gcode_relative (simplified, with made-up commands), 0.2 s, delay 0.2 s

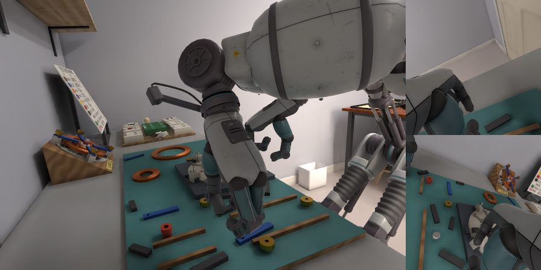R 599 142 85, -1 0 -100, 83 -56 0, 11, tips 24 36 133, 26 80 135, 9 55 93. L 801 336 90, 9 -12 -99, 15 -98 14, 7, tips 24 -38 133, 26 -78 135, 8 -54 92. Base. Camera 923 626 313, -30 -92 -25, -94 33 -9

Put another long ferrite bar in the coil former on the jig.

T1 G91 G1 X4.6 Y6.9 Z-26.8 A0.0 B0.0 C0.0 S11.0
T2 G91 G1 X0.0 Y0.0 Z0.0 A0.0 B0.0 C0.0 S7.2
